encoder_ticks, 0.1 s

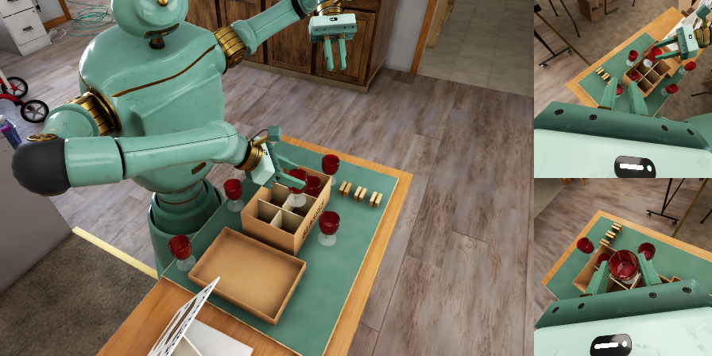R joints 128 33 -115 117 -122 35 43, 535 1 201, 47 61 -64, 79 -61 -1, 49. L joints 152 81 -107 122 -86 74 -20, 466 266 345, 54 -54 -64, -71 -71 0, 20. Torso joints 245. Base. Camera 868 -468 759, -48 53 -70, 77 64 -4
3508,2422,741,3380,659,2443,2535,49,3776,2968,829,3438,1068,2889,1817,20,245,0,0,2048

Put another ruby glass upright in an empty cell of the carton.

3444,2395,759,3372,550,2463,2601,39,3777,2967,830,3439,1068,2889,1819,20,245,0,0,2048
